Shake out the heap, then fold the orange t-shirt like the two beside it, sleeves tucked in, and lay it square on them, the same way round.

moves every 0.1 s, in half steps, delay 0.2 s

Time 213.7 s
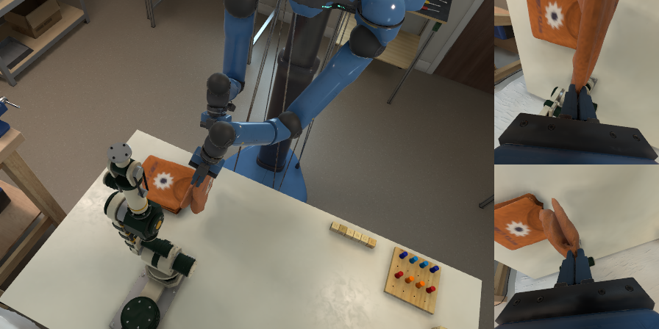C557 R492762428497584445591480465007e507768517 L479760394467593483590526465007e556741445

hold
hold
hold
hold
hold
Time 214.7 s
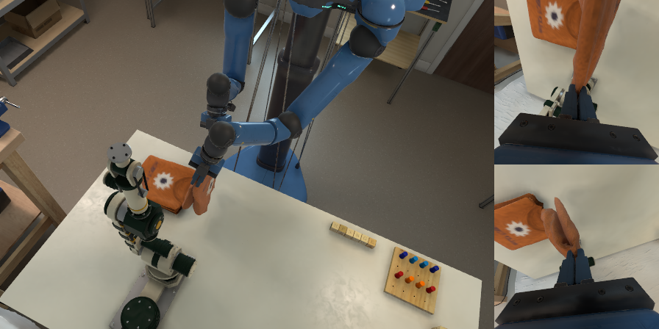C557 R492762428497584445591480465007e507768517 L479760394467593483590526465007e556741445

hold
hold
hold
hold
hold
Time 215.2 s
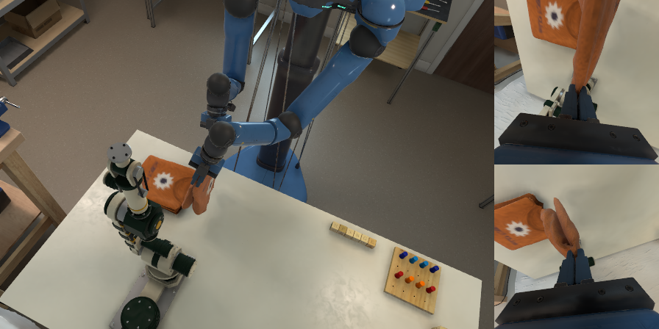C557 R492762428497584445591480465007e507768517 L479760394467593483590526465007e556741445

hold
hold
R496510502 L496510502
R493520502 L490522503
R489524504 L488526503
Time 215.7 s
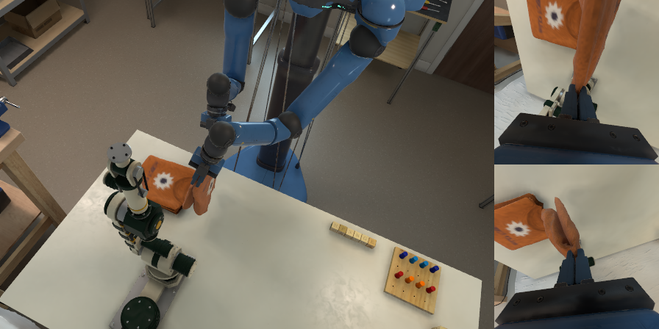C557 R492762428497584445591480465007e507768517 L479760394467593483590526465007e556741445

R486524505499500502500 L485522504
R486522505 L484522505
R485520506 L484520505
R482518507 L482518507
R481516508 L478516509
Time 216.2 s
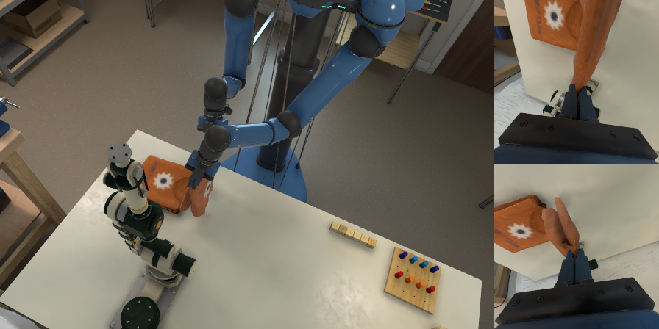C557 R489769429496583445592481465007e509768523 L475766395467593483590526465007e556741446

R477514510 L473516510
R472512511 L472514511
R472512511 L470514513
R470512513 L468512513
R470512513 L468512513
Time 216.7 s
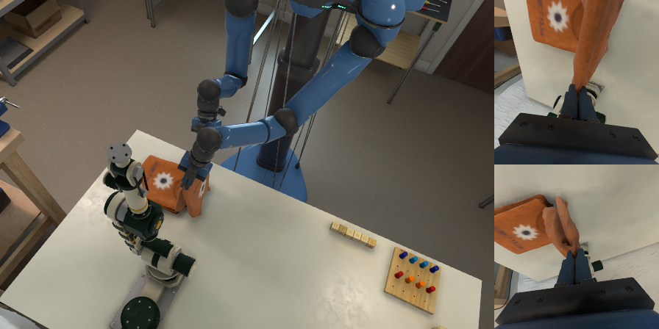C557 R483773431496583445592481465007e510768526 L469771397467593483590526465007e553740448

R470512513 L469514512
R470512513 L469514512502500501500
R470512513 L469512512
R470514513 L469512512500500503500
R469514512 L470512513
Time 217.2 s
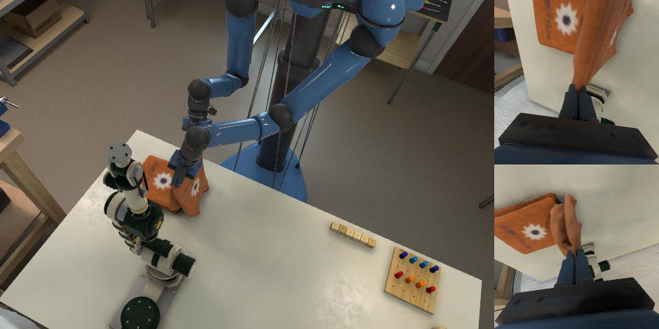C557 R474777435496583445592481465007e511767527 L460775400467593483590526466007e548735448

R472512511 L470514513
R473512512 L472514511
R474514511 L474514511500500503500
R476516509 L473514510
R476516509 L476516509500500503500
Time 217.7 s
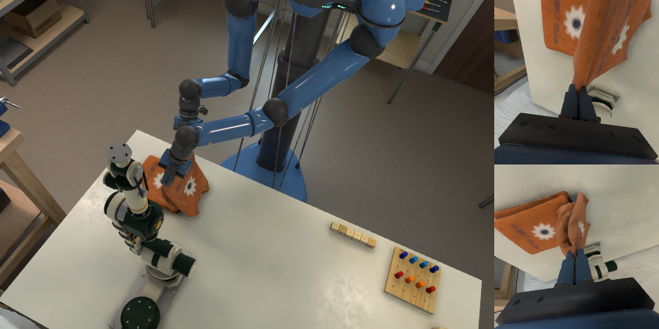C557 R466781438496583445592481465007e512767527 L451779404466593484590527466007e543730449

R477516510 L476516509502500504500
R480516510 L478518509
R481516508 L480516507500500503500
R481516508 L481516508
R482516507 L482516507500500503500
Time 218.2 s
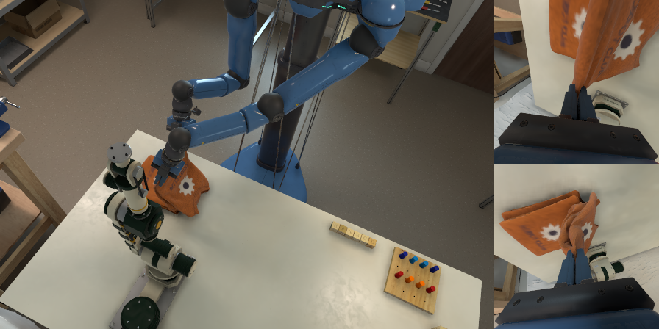C557 R460785440497583445592481465007e513767526 L444784406464592485589529466007e538723449

hold
R499502502 L497502500
hold
hold
hold
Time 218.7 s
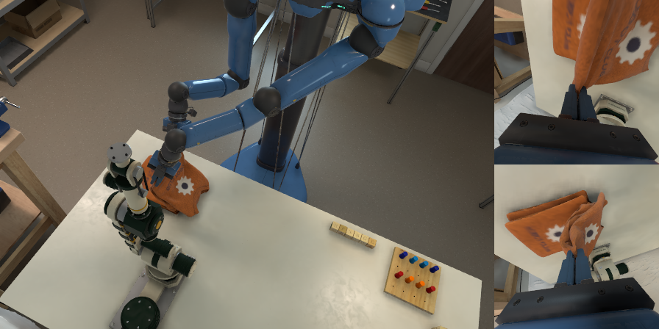C557 R456789441496583445592481465007e513768526 L441787407463592485589531466007e534717449

hold
hold
hold
R503498500 L503498500 B500499500
R504498498 L506498499 B500498500
R506500499 L506500499 B500497500
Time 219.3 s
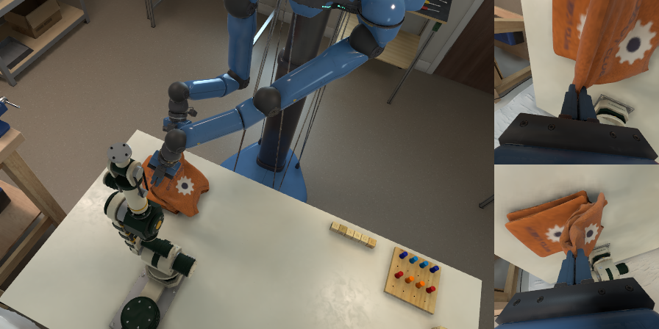C557 R456789441496583445592481465007e513768526 L441787407463592485589531466007e534717449

R506500499 L505500496 B500496500
R507500498 L507500498 B500496500
R510500497 L508500496 B500495500
R512498497 L511500496 B500494500
R512498497 L512498494 B500494500
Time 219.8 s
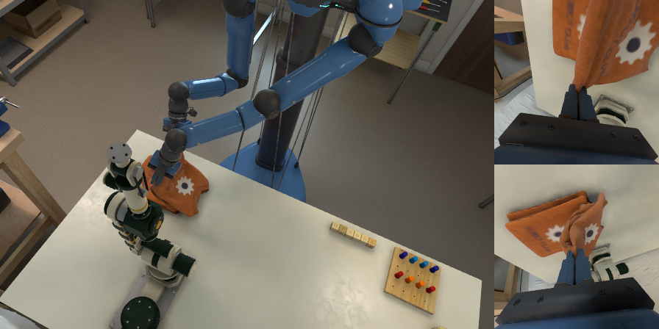C557 R456789441496583445592481465007e511767527 L441787408463592485589531466007e535721450

R512500497 L514500495 B500494500
R514500495 L514498495 B500492500
R516498495 L515500494 B500491500
R516498495 L515500494 B500491500
R518500493 L516500495 B500491500
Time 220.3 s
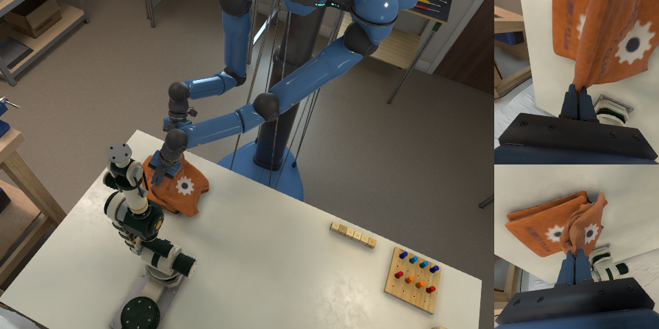C557 R456789441496583445592481465007e509767529 L441787407462591485589531466007e535726451

R519500492 L520500493 B500490500
R520498493 L522500491 B500489500
R522498494 L522500491 B500489500
R522500494 L520500493 B500488500
R523500492 L522500491 B500487500
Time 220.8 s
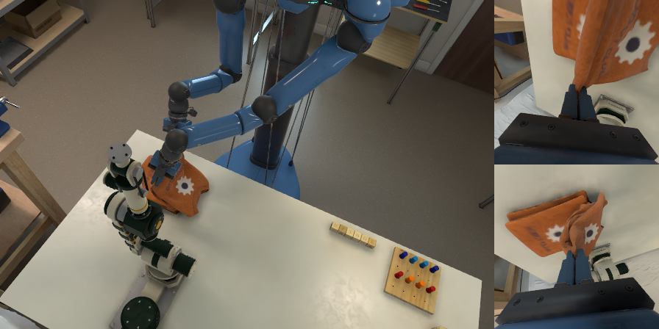C557 R456789441496583445592481465007e504767533 L441787407462591485589531466007e534732453

R524498491 L524500491 B500487499
R524498491 L524500491 B500487499
R524500491 L526500489 B500486500
R527500490 L526498489 B500486500
R528498489 L527500490 B500485500
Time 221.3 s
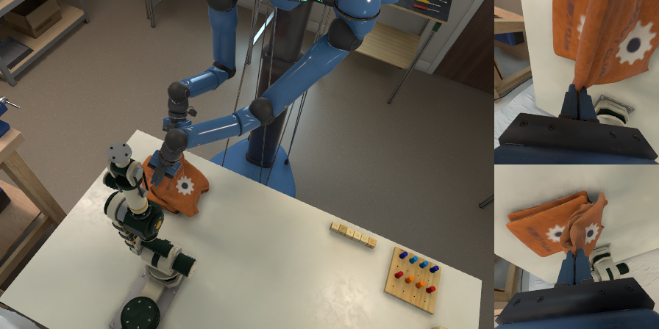C557 R456789442496583445592481465007e498767538 L441787408462591485589531466007e533737456

R527498490 L528500489 B500485500
R527500490 L528500489 B500484500
R530500490 L527500490 B500484500
R531498488 L528500489 B500484500
R530498490 L531500488 B500484500
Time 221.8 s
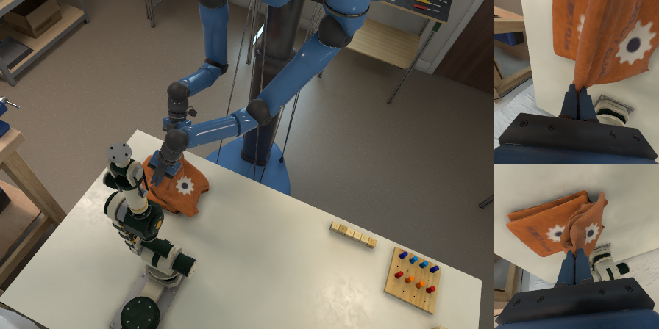C557 R456789442496583445592481464007e489767543 L441787408462591485589531466007e531742458

R531500488 L531498488 B500484500
R531500488 L531500488 B500483500
R531500488 L530500487 B500483500
R531498488 L530500487 B500483500
R531498488 L531498488 B500483500
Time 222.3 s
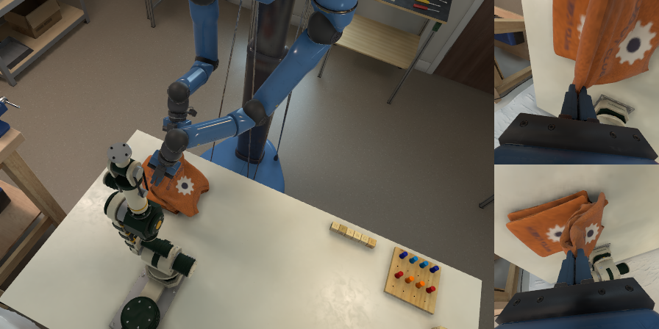C557 R456789442496583445592481465007e479767546 L441787408462591485589531466007e528746462

R531498488 L532500487 B500483500
R534500488 L531500488 B500483500
R534500488 L531498488 B500483500
R531498488 L532500487 B500483500
R530498490 L531500488 B500483499
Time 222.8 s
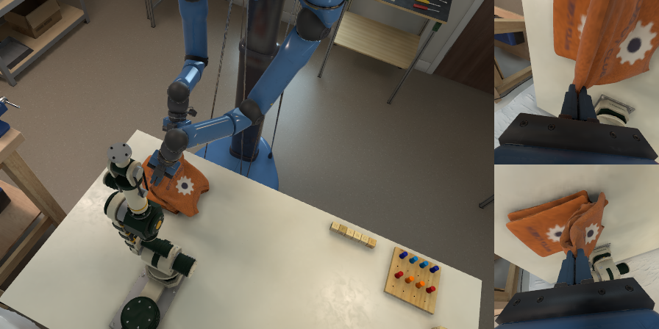C557 R456789442496583445592481464007e468767549 L441787408462591485589531466007e524750465

R531500488 L531500488 B500483499
R531500488 L531500488 B500483500
R531498488 L530500487 B500483500
R531498488 L530500487 B500483500
R530500490 L530500490 B500484500
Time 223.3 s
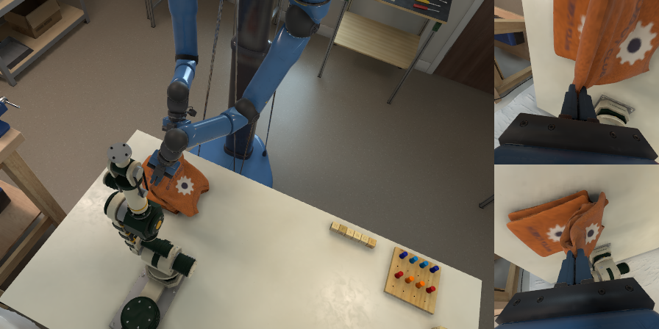C557 R456789442496583445592481464007e458767549 L440787408462591485589531466007e521753468

R530500490 L530500490 B500484500
R530500490 L528498489 B500484500
R530498490 L528500489 B500484500
R527498490 L528500489 B500485500
R527500490 L526500489 B500486500
